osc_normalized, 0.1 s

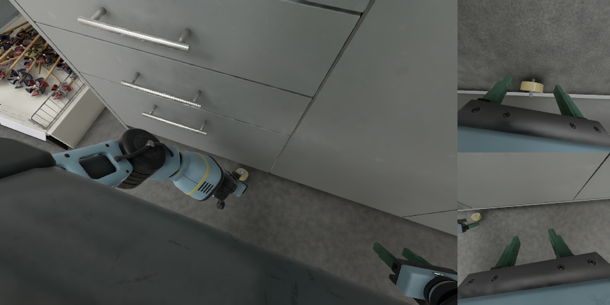R 413 -360 333, 50 8 -86, 16 -99 0, 58. L 531 68 50, 41 -12 -91, 29 96 1, 85. Head 20 66. Camera 301 20 867, 38 14 -91, 34 -94 0

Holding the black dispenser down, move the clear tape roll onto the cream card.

[0.000, -0.001, 0.000, 0.000, 0.000, 0.000, -0.06, 0.039, -0.008, -0.027, -0.017, -0.019, 0.003, -0.55, 0.000, 0.000]
